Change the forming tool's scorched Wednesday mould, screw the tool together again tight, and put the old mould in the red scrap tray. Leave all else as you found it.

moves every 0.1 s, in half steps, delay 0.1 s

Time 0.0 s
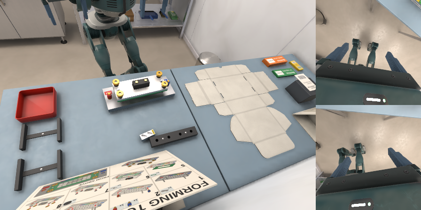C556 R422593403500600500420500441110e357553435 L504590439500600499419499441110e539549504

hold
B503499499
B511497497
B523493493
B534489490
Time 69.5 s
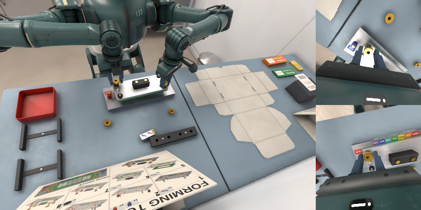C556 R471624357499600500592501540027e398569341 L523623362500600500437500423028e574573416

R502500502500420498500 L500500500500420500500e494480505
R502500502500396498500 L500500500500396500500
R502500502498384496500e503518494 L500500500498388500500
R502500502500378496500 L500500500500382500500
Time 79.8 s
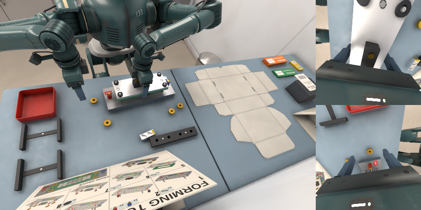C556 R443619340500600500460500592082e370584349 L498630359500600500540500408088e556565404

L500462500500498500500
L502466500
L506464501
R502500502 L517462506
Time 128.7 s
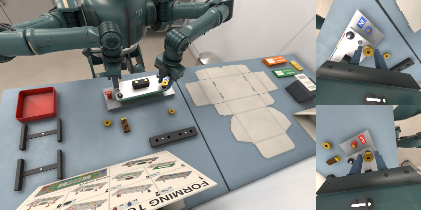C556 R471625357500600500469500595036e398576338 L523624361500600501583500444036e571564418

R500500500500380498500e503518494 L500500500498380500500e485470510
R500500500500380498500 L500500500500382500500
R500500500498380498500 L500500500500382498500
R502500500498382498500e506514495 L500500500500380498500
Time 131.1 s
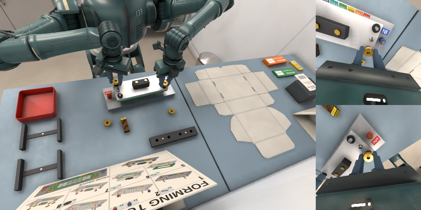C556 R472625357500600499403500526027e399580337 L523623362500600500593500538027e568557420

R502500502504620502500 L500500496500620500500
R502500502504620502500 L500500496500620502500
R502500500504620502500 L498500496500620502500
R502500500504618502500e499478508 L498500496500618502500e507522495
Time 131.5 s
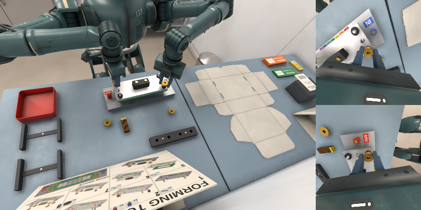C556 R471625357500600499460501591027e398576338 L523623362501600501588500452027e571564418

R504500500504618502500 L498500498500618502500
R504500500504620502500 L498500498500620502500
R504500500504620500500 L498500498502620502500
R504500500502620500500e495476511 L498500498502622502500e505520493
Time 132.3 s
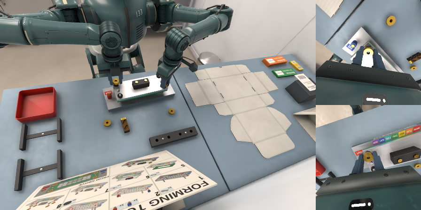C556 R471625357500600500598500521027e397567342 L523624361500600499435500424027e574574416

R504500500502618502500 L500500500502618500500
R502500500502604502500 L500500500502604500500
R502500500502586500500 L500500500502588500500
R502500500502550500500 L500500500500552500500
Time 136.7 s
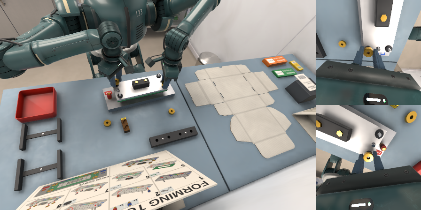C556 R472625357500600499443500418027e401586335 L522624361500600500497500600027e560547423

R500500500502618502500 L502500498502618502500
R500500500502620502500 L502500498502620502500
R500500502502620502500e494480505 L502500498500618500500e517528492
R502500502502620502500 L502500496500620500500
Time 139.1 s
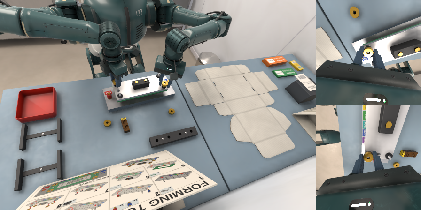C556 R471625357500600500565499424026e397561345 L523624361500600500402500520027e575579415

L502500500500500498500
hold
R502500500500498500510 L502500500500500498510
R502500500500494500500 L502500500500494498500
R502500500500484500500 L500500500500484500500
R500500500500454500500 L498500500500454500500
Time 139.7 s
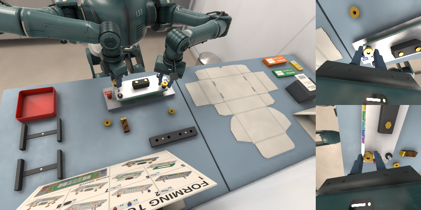C556 R472625357501600500566499425036e397561345 L523624361500600500402500519037e575579415

R500500500500420500500 L500500500500422498500
R500500500498398500500 L500500500500398498500e497478506
R500500500498386498500e499520490 L500500500500386500500
R498500500500380498500 L498500502498380500500
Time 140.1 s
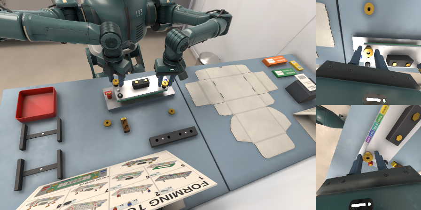C556 R472625357500600500595500468036e397564343 L523624361501600500405501468037e574576415

R500500500498380498500 L500500500500380500500
R500500500498382498500 L500500500500382500500
R500500500498380498500e501518492 L500500500500380500500e495476507
R500500498498382498500 L498500500498382500500
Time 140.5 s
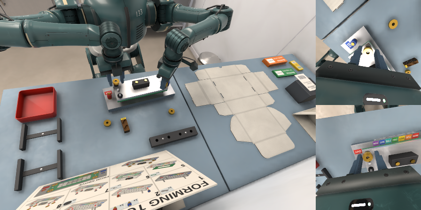C556 R472625357500600500584500554036e398570341 L523624361500600500465500406037e574572416

R500500500498382498500 L500500500498382500500
R500502500500380498500 L500500500500380500500
R500502500500380498500e501518494 L500500500500380500500e489472505
R500500500498382498500 L498500500500380500500
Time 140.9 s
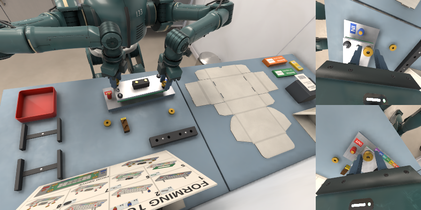C556 R472625357500600500512500599036e398574339 L523624361500600500551500414037e572568417

R500500500498380498500 L500500502500380500500
R500500500498380498500 L500500500500380500500
R500500500498380498500e504516496 L500500500500380498500e485470508
R500500500498380498500 L500498500500382498500
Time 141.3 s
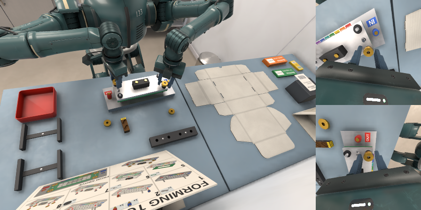C556 R472625357500600500430500572036e399579337 L523624361500600500599501485037e570562419

R498500500500380500500 L500498500500380498500
R500500500500382500500e504516496 L500500500500380500500e481468508
R500500500498382498500 L500502500498382500500
R500500500498380498500 L500500500498380498500
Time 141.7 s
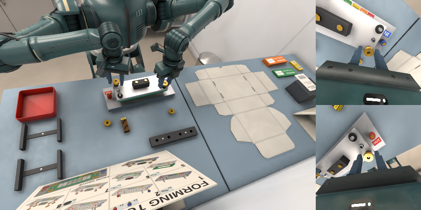C556 R472625357500600500400500492036e400582336 L523624361500600501574500567037e566556420

R500500500498380498500e502516496 L500500500500382500500
R500500500500380498500 L500500500500382500500
R500500500500382498500 L500500500500382500500
R500502500498396498500 L500500500500394500500
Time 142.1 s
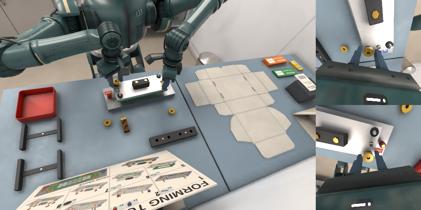C556 R472625357500600500444500417036e401586335 L523624361500600500495500600037e561549422

R502500500498416498479e502508498 L500498500500416500479
R500500500500456500500 L500498500500456500500
R500500500500498502500 L500500500500498500500
R500500500500544502500 L500502500500544500500
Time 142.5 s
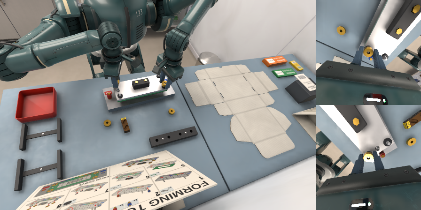C556 R472625357501600500500500400027e401589335 L523624361499600500439500579027e557544423

R500500500500580502500 L500502500500580500500e518518496
R500500500500602502500 L500502500500604500500
R500500500502612502500e494480505 L500502500500614500500
R500500500502618502500 L500502498500620500500
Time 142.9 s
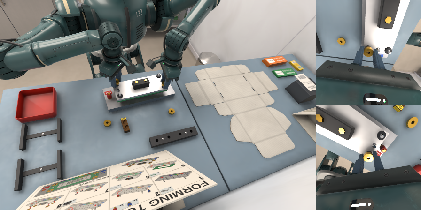C556 R472625357500600499452500412026e401587335 L523624361500600500485500599026e560548423

R500500500502618502500 L500502498502620500500
R500500502502620502500 L500502498502622500500
R500500502502620502500e494480505 L500502498502622502500
R500500502502620502500 L500502498500622502500
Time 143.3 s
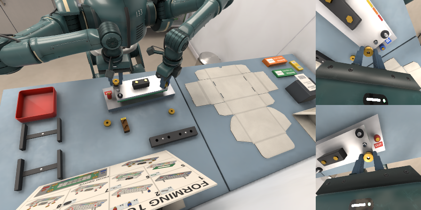C556 R472625357500600499402500481026e400583336 L523624362500600500566500575026e566555421

R502500502502620502500 L500502498500620502500e513526492
R502500502504620502500 L500502498500622502500
R502500502504620502500e499478506 L500502496500622502500
R502500502504622502500 L500502496500622502500
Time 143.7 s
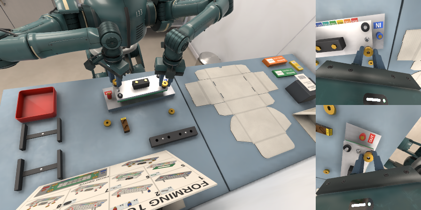C556 R471625357500600499423501564026e399579337 L523624362500600501600500495026e570561419

R504500502502620502500 L498502496500620502500
R504500502504618502500e499478508 L498502498500620502500
R504500500504618500500 L498502498500622504500e509524495
R504500500502620500500 L498502498502624504500
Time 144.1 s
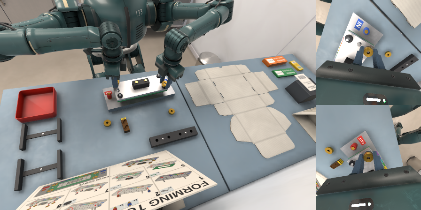C556 R471625357499600499502501600026e398574339 L523624362501600500560499420026e572567417

R504500500502620500500 L498502498502620502500
R504500500504620500500 L498502498502620502500
R504500500504618500500e497478510 L498502498502620502500e503520494
R504500500502620500500 L498502498502622500500
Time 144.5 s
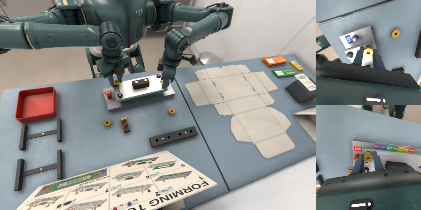C556 R471625357499600500579501561026e398570340 L523624362501600499475500403026e574572416

R504500498502620500500 L500502498502622500500
R504500498502620502500 L500502500502622500500
R504500498502618502500e502472514 L500500500502618500500e502516496
R502500498502604502500 L500500500502604500500
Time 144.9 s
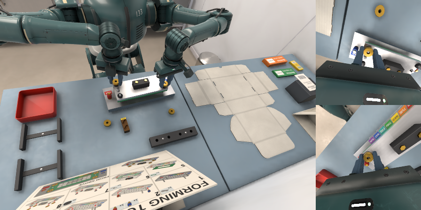C556 R471625357500600500597500477026e397565343 L523624361500600499409500459026e575577415

R502500498502586502500 L500500500500586500500
R502500498500550502500 L500500500500552500500
R502500500500518502500
hold
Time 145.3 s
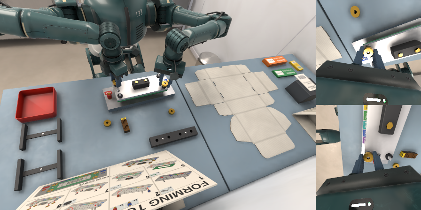C556 R471625357501600500567499425026e397561345 L523624361500600499402500519026e575579415

L500500500500500500500
R502500500500498500510 L500500500500500500510
R502500500500494500500 L500500500500496500500
R502500500500482500500 L500500500500484500500
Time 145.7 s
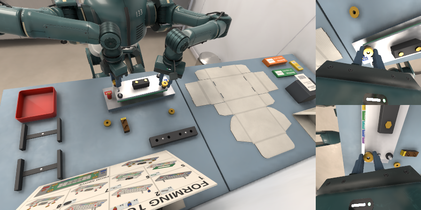C556 R471625357500600500565500424026e397561345 L523624361500600499402500520028e575579415

R502500498500452500500 L500500500500454500500
R500500498500420500500 L502502498500422500500e496484502
R498500500498398498500 L500500500500398500500
R498500500498386498500e497522488 L500500500500384500500
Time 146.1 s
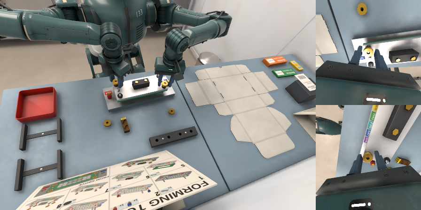C556 R472625357500600500586500450036e397563344 L523624361500600500401500488036e575578415

R500500500498382498500 L500500500500382500500
R502500500498380498500 L500500500500382500500
R500500500500380498500e503520490 L498500500500380500500e493476507
R500500500500380498500 L500500500500380500500
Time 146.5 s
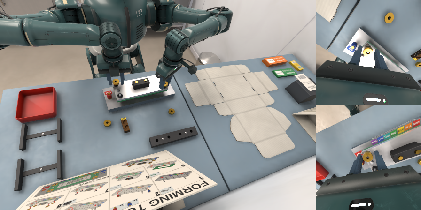C556 R472625357500600500594500533036e398569341 L523624361500600500444500417036e574574416

R500500500498382498500 L500500500500380500500
R500502498498382498500 L500500500500380500500
R500500500498380498500e501518494 L500500500500380498500e493474507
R498500500498382498500 L498500500500382498500
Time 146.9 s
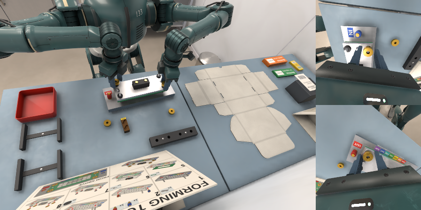C556 R472625357500600500533500594036e398574339 L523624361500600500531500405036e573569417

R498500500498380498500 L500500500498382498500
R500502500500380498500e503518494 L500500500498380500500e491474509
R500502500500382498500 L500500500500380500500
R500502500498380498500 L500500500500380500500
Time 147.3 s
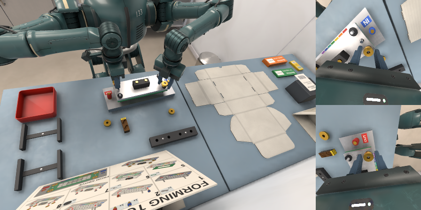C556 R472625357500600500448500586036e399577338 L523624361500600500593500463036e571564418

R500502500498380498500e506516495 L500500500500382500500e487472508
R500500500500382500500 L500500500500382500500
R500500500500380498500 L500498500500380498500
R502500500498380498500 L500500500500380498500
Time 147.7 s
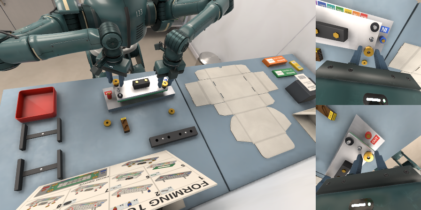C556 R472625357500600500401500514036e400581336 L523624361499600500587500549036e568558420

R500500500498382498500e504512498 L500500500498382500500e477466511
R500500500498382498500 L500500502498382500500
R500500500498394498500 L500500500500394500500
R500500500500414500479 L500500500500416500479
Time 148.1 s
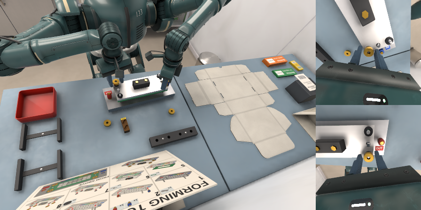C556 R472625357500600500426500432036e400585336 L523624361499600500517501598036e563551422

R500500500500456500500 L500500500500456500500
R500500500500498500500 L500500500500496500500
R500500500500544500500 L500500498500544500500
R500500500500578502500e496484502 L500500498500580500500
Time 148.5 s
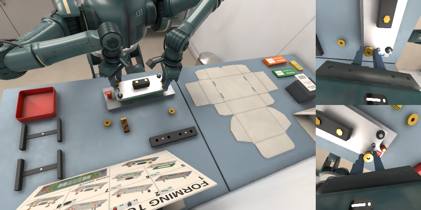C556 R472625357500600500455500411027e401587335 L523624361499600500482500598027e561548422

R500500500502602502500 L500500498500604500500
R500500500502616502500 L500500498500616500500
R500500502502620502500e494480505 L500500498502622500500
R500500502502620502500 L500500498502622500500e515528490
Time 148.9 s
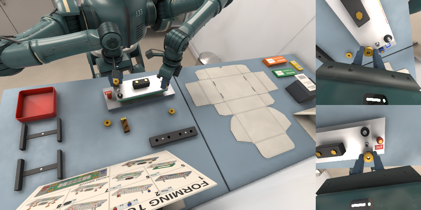C556 R472625357500600500408500461027e400584336 L523624362500600500548500587027e566554421

R500500502502620502500 L500500498502622500500
R502500502502618502500 L500500498500622500500
R502500502504618502500e499478506 L500500498500622502500
R502500502504620502500 L500500498500622502500
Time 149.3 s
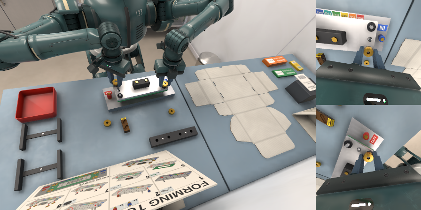C556 R471625357500600499412501547027e399580337 L523624362500600500599500517027e569561419

R502500502504622502500 L500500498500622502500e509524493
R502500502504618502500 L500500498500620502500
R504500502504618502500 L500500498500620502500
R504500500504620502500e499476508 L500500498502622502500
